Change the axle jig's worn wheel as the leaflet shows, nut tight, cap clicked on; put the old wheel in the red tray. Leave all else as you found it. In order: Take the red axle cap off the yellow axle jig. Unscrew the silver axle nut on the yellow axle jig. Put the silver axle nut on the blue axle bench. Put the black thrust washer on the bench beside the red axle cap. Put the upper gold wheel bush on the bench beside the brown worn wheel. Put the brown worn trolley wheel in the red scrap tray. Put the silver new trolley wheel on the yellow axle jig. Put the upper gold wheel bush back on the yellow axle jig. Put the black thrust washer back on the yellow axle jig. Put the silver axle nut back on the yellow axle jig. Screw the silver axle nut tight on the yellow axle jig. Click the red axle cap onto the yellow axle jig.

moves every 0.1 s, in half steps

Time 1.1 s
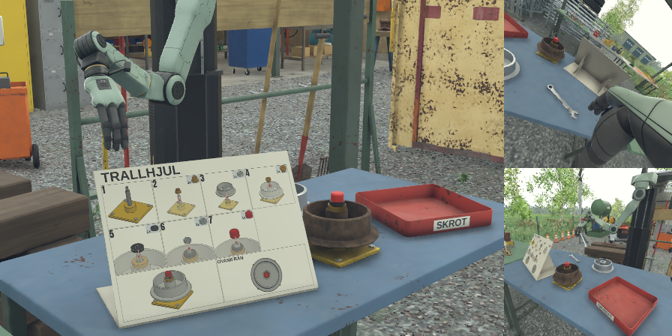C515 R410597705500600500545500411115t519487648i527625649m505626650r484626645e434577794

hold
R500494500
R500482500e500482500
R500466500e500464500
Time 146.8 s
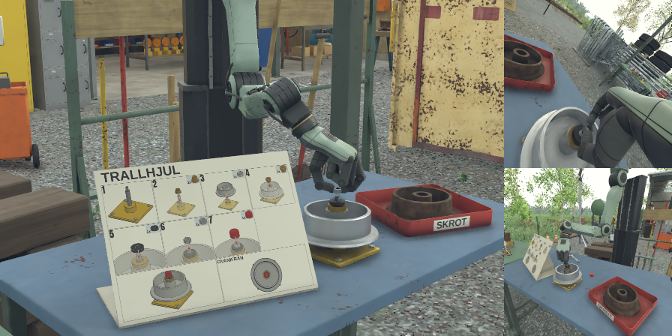C515 R551616643504600499595496469005t522539628i525572630m508554576r486552567e497569730

hold
hold
R500506500
R499510502
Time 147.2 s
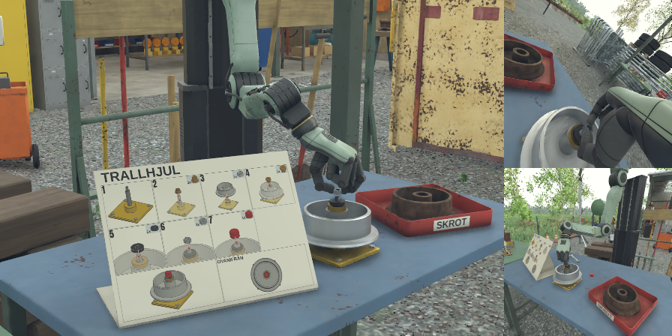C515 R551617643504600499595496469005t522539628i525572630m508554576r486552567e497569731

R499512502
R500512500
R502510501
R502508501499498502500
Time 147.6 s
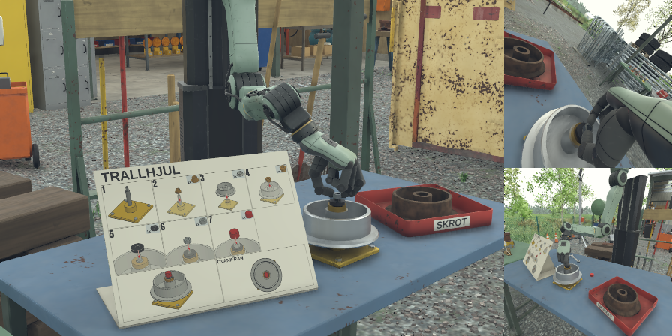C515 R551619643504600499595496469005t522539628i525572630m508554576r486552567e497569731

R500506500
R500504500500500500500
hold
hold
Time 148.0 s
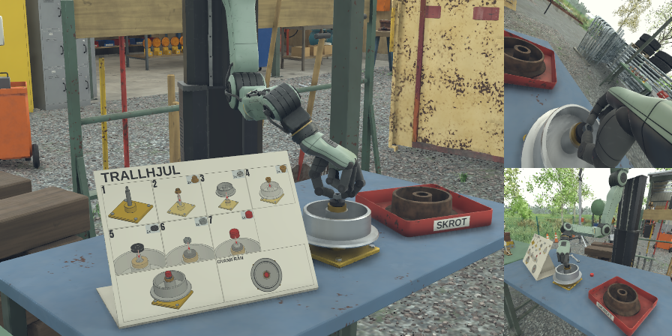C515 R551619643504600498595496469005t522539628i525572630m508554576r486552567e497569731

R500504500500516500500
R499502502500536500500
R499502502500550500500t502509497
R499502502500560500500
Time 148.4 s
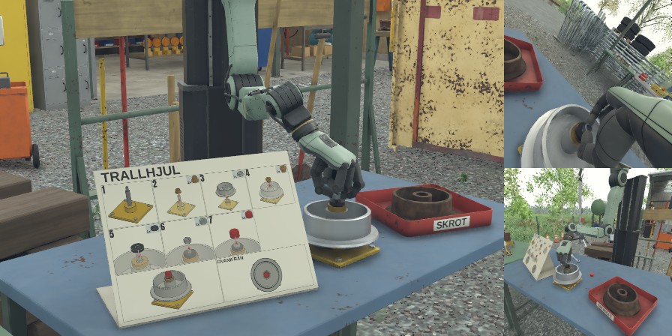C515 R551619643503600498582496443005t523539628i525572630m508554576r486552567e496571737

R499502502500560500500
R499502502500558500500
R499502502499556502500
R500502503499554502500
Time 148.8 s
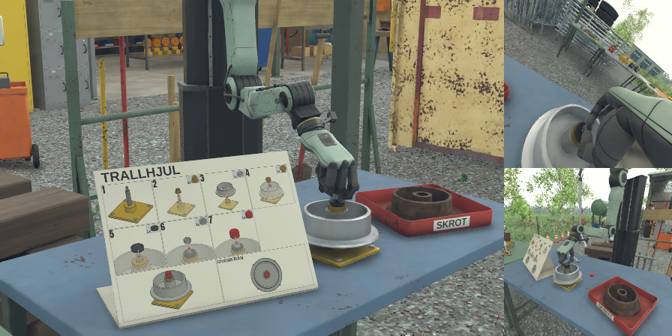C515 R550619643502600497550496414005t523539628i525572630m508554576r486552567e496572746

R500502503500554500500
R499502502500554500500
R500502503499554502500
R502502501499554502500
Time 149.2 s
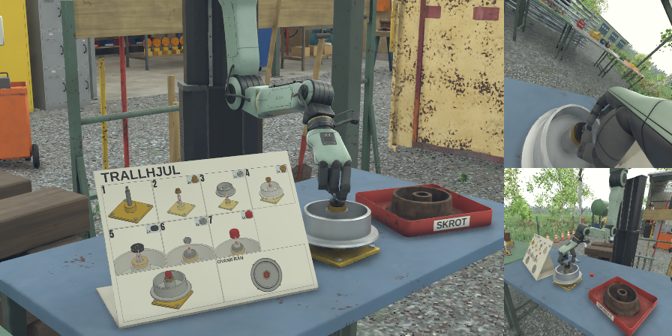C515 R550619643500600496512496401005t523539628i525572630m508554576r486552567e497573748

R502504501500558500500
R500504503500562500500
R502504501502564501500
R502504501502568501500
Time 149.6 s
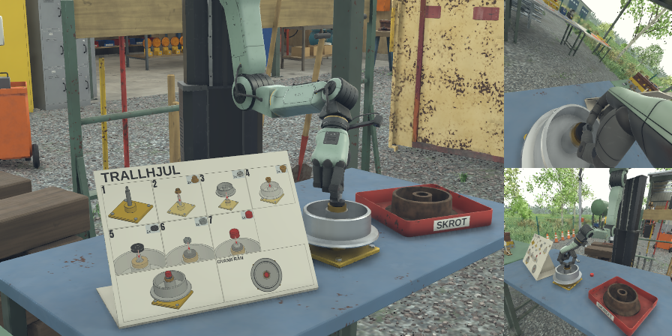C515 R550620644499600496465496406005t523539628i525572630m508554576r486552567e502571743

R502502501502570501500
R502502501502572501500
R502502501502572501500
R502502501502572501500
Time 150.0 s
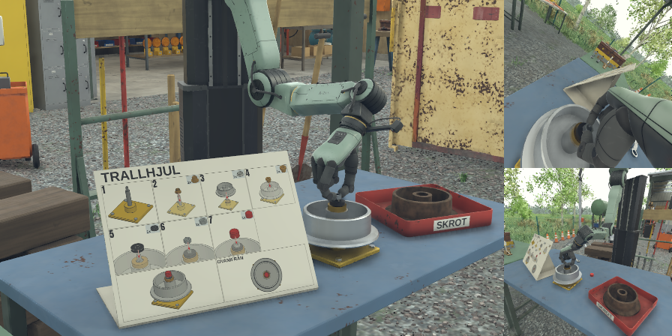C515 R550620644497600497421496438005t523539628i525572630m508554576r486552567e513567733

R502502501502572501500
R502504501502572501500
R502502501503564500500
R500502500503554500500
